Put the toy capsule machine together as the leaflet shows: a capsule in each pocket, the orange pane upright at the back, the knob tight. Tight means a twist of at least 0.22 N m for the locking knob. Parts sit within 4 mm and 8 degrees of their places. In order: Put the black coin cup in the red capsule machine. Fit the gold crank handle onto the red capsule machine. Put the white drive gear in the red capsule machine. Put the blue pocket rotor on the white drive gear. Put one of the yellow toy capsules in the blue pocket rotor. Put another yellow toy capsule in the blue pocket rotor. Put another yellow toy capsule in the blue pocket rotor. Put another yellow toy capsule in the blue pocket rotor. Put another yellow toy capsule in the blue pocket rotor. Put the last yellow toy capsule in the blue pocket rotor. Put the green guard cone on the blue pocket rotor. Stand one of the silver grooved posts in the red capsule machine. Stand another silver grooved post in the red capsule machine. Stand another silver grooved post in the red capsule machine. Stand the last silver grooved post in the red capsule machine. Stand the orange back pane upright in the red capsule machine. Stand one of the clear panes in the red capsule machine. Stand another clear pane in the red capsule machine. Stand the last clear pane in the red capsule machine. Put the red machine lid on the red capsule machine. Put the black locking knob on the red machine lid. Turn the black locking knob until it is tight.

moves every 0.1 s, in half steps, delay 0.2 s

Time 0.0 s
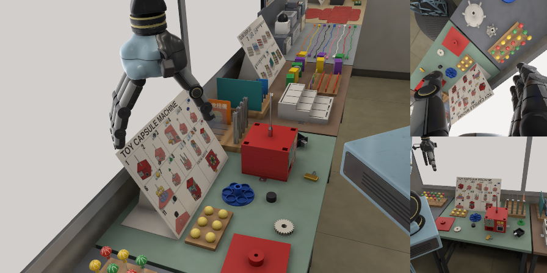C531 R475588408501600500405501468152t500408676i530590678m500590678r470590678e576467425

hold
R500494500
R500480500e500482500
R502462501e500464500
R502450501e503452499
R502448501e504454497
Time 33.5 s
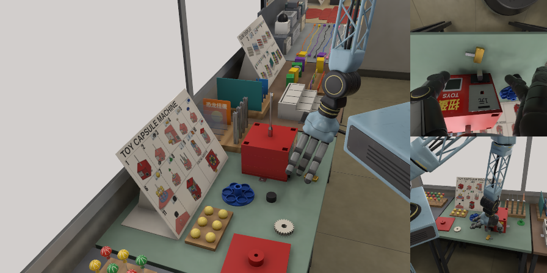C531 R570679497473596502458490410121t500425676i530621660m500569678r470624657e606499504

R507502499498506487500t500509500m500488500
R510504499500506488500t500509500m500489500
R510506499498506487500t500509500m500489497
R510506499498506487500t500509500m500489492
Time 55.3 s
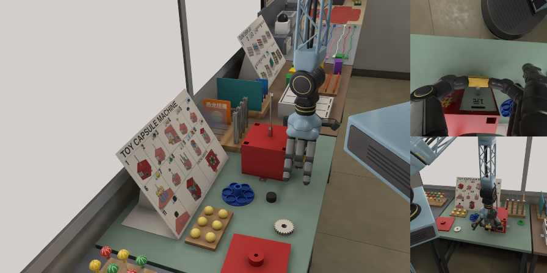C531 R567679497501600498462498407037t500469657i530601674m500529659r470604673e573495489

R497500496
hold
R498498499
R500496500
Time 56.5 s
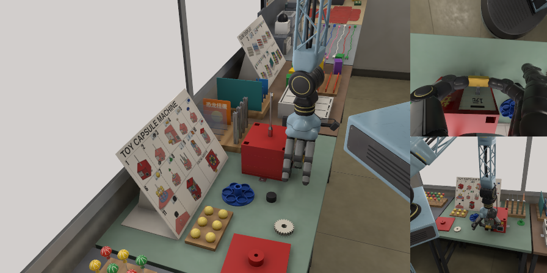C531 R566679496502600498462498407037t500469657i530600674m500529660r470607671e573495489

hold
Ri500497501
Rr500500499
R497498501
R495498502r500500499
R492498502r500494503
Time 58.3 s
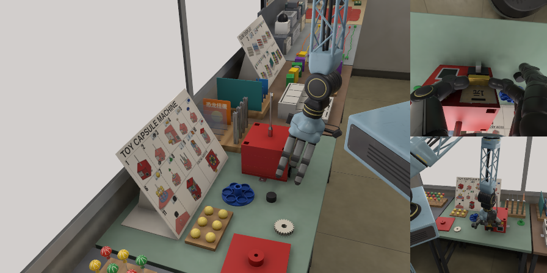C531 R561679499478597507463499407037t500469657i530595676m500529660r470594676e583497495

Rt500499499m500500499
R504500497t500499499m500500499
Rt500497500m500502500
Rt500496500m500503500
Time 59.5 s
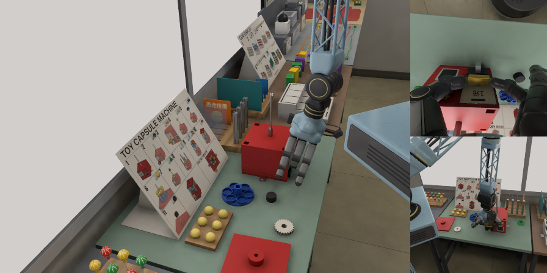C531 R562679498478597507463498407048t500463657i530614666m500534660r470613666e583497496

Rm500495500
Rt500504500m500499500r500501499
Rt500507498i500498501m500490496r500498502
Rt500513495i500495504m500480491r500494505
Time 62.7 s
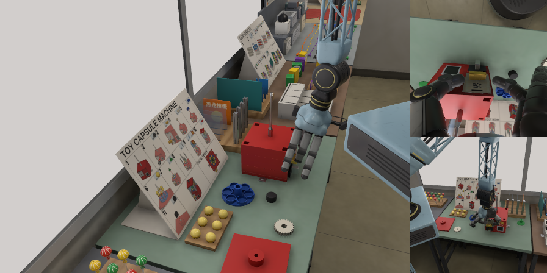C531 R566670496477597507467498406058t500458666i530620661m500540668r470622659e589489493

R467468429501466510500t500500499
R449498423501466510500r500501499
R441522421499466511500e451532509
R438534422499468511500e442546518
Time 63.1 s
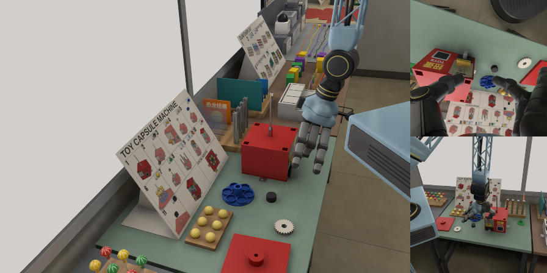C531 R562659484470595502487498401059t500457667i530624657m500540668r470623658e596479486

R444542420499468511500e435556521
R449546419499468511500e427562519
R460552416497468510500e427570519
R474556416497470510500e427578519
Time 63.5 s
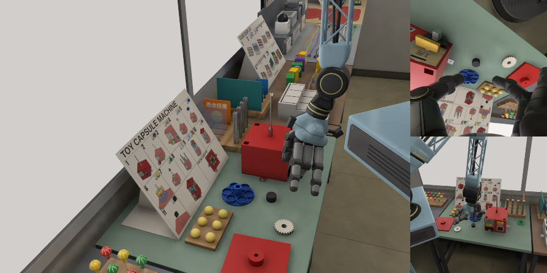C531 R550666468464593494510498401059t500458666i530624657m500540668r470623658e583486488

R492562417497472510500
R504562420497474510500
R509556431496478507500
R511544449497484505500
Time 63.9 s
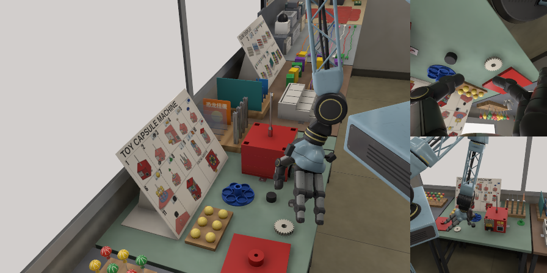C531 R546678451460590484531497405059t500458666i530624657m500540668r470623658e568502491

R506526473
R501508489
R500500500500498500500
R500498500
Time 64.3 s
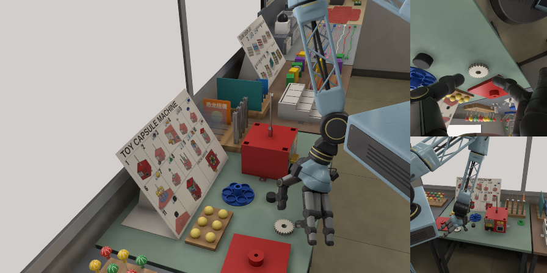C531 R547686442459589479540497408059t500458666i530624657m500540668r470623658e559517494

hold
hold
hold
R487514495
R475528491
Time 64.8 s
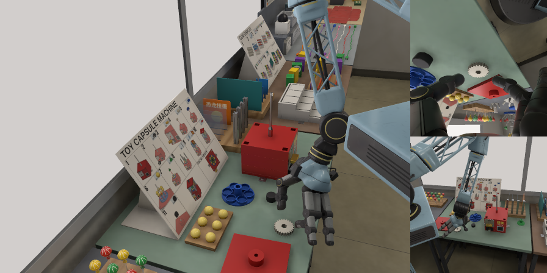C531 R547686442459589479541497409059t500458666i530624657m500540668r470623658e559516493

R476534489
R488528493
R497516498
hold
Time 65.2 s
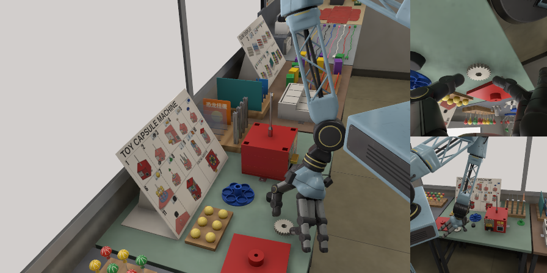C531 R543691440459589478541497409059t500458666i530624657m500540668r470623658e555521492

hold
Rt500501498m500499498
Rt500504493m500496493
Rt500506498i500498502m500492498r500500499
Rt500500499i500501500m500500499r500501499
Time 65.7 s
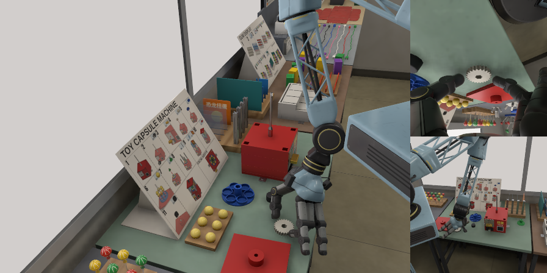C531 R543692440459589479541497409058t500458666i530624657m500539668r470623658e553523492

Rt500501498m500500498r500502498
Rt500504501i500498502m500492496r500502498
Rt500498501i500499500m500501498r500504497
Rt500500499m500500499
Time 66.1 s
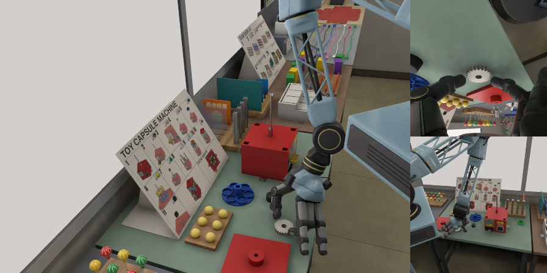C531 R543692440459589479541497409051t500462662i530625657m500536665r470621660e553523492

Ri500502498m500503498r500504496
R500504500i500505496m500502499r500502498e504506505
R500510500i500505496
R502512501m500501501
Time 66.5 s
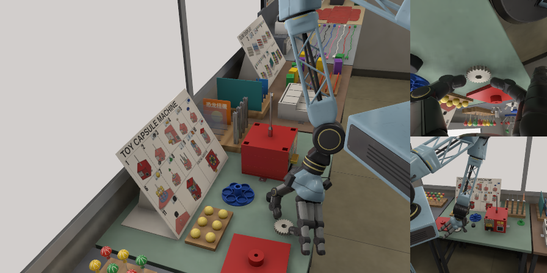C531 R543692440459589479541497409048t500463660i530620661m500534662r470624658e553523492

R500510500
hold
R500502500
hold
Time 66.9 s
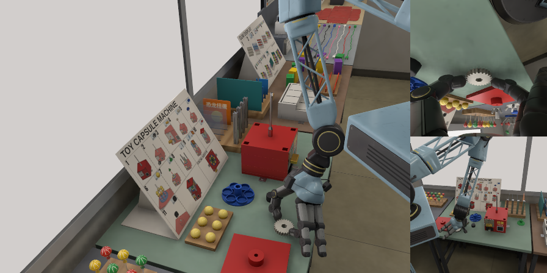C531 R543694440459589479541497409050t500463660i530624658m500535661r470625657e554526493

Rt500504498
Rt500505498
Rt500500499
Rt500504499i500499500m500489497r500497503
Rt500510496i500496503m500478491r500493506
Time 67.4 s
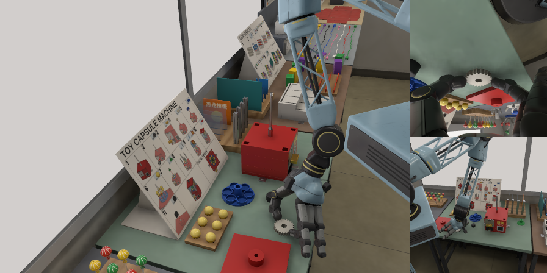C531 R543695440459589479541497409048t500464659i530623658m500536662r470625657e553526493

Rt500516494i500493506m500473487
Rt500513496i500494505m500480492r500492506
Rt500515494i500496503m500479490r500492506
Ri500496502m500478490r500492506
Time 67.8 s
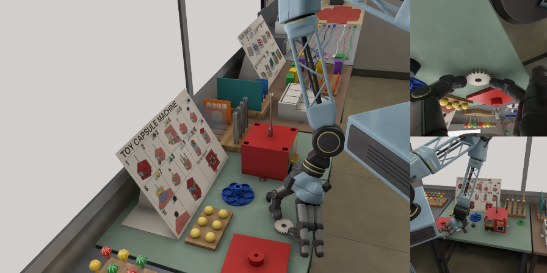C531 R543694440459589479541497409044t500465658i530616664m500532660r470620661e553526493

Rt500516493i500497502m500477489r500492505
Ri500496502m500476489r500492505
Rt500517492i500493504m500476488r500492505
R500500500m500475488r500492505
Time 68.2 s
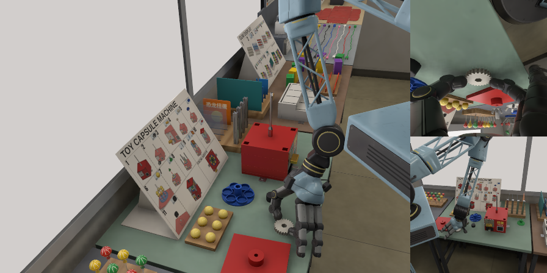C531 R543694440459589479541497409044t500465659i530611668m500532660r470611668e553526493

R500498500t500518492i500492504m500474487r500492504
R500496500i500492504
R500494500i500492505r500496502
R499492502i500491504r500496502
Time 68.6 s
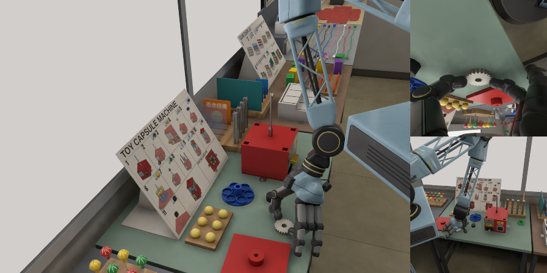C531 R543694440459589479541497409044t500465659i530606671m500532660r470601674e554526493

R499490502
R499488502i500494503
R496474507500502500500i500492504
R494452515500506500500
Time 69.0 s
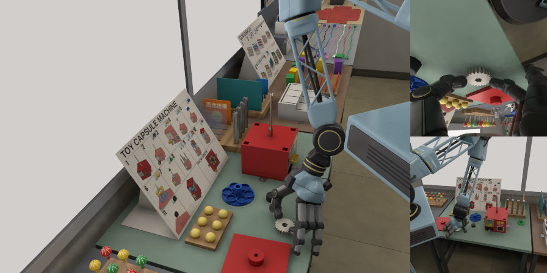C531 R544693440459589479541497409044t500465659i530603672m500532660r470596676e554524493

R492432530500508500500
R491420548500510500500e574402498
R490418563500512500500
R489418569499512502500
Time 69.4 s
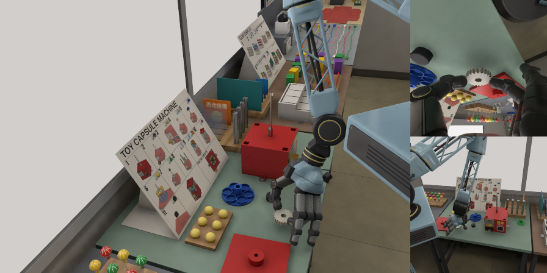C531 R543685443459589480538497408044t500465659i530596676m500532660r470595676e558514491

R486420570499512502500
R486422575500512500500
R486426575500512500500
R488432571500512500500
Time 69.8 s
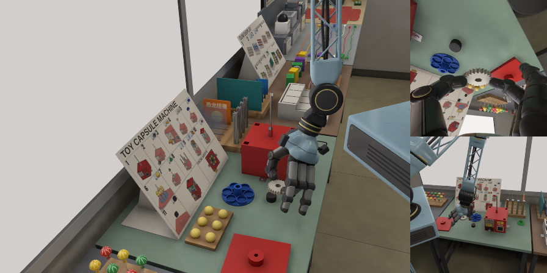C531 R540668456457589484530497405044t500465659i530595676m500532660r470595676e577494490

R489436565497512501500
R490442559499510502500
R492448555499508502500
R492450551500508500500
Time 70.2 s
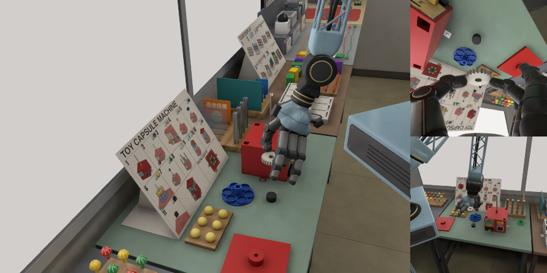C531 R537654470457589488522497402044t500465659i530595676m500532660r470595676e597481489

R493450553500508500500
R497450554499508502500
R499450559499510502500e603510509
R500442569499512502500e597506499
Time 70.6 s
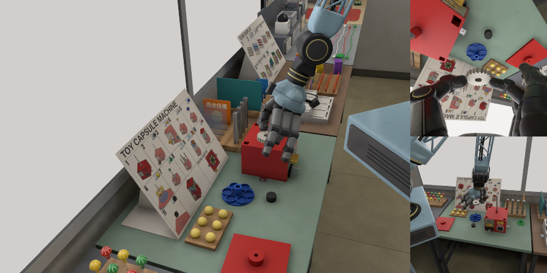C531 R535643481456590491516497401044t500465659i530595676m500532660r470595676e617478490

R503434573499512502500e596506497
R513432579499514502500e597508495
R526438584500514500500e590508491
R538448583502514501500e585510488
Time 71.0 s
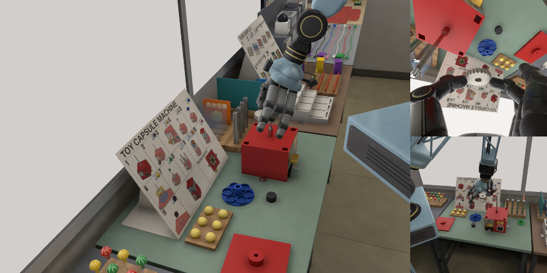C531 R535631495456589494508497400044t500465659i530595676m500532660r470595676e638479491

R543466575502514501500e569510488
R538494558499514502500e539510497
R526514540499512502500e512508502
R510514519e501504503
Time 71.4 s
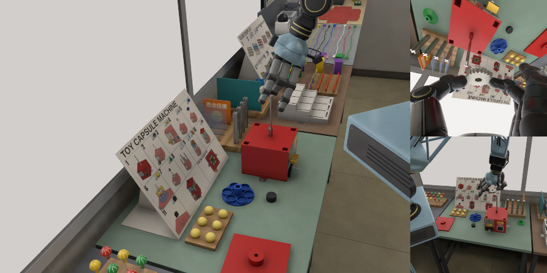C531 R542620511455589499498498400044t500465659i530595676m500532660r470595676e655480488

hold
R501500498
hold
hold
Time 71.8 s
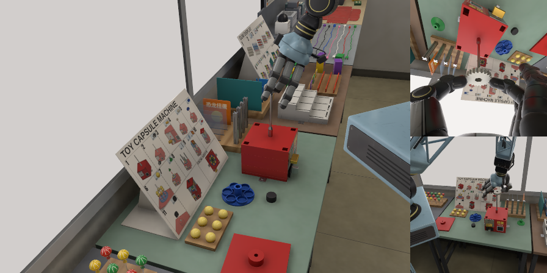C531 R545622517454589500493497400044t500465659i530595676m500532660r470595676e657482489

hold
R497508498499502497500
R492518498498504495500
R492530498
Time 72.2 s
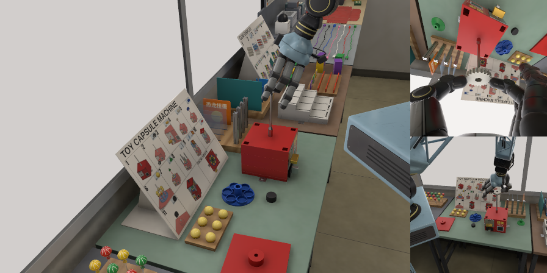C531 R545622517455589501493497400044t500465659i530595676m500532660r470595676e656482489

R498538499
R503562499
R502586501
R497604501
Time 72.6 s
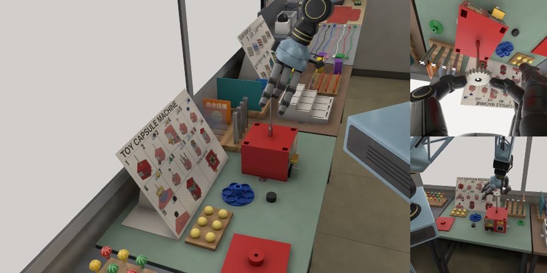C531 R544628516457590501491497400044t500465659i530595676m500532660r470595676e650482491

R500606500
R503592499
R500572500
R500542500
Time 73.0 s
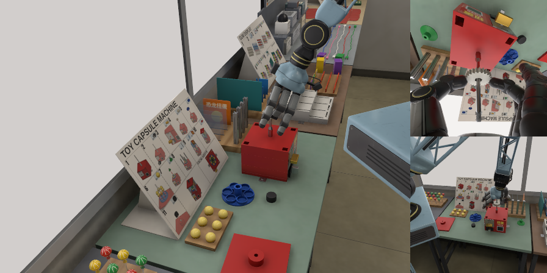C531 R544647516456590500492496400044t500465659i530595676m500532660r470595676e639491500

hold
hold
hold
R500500500501500498500
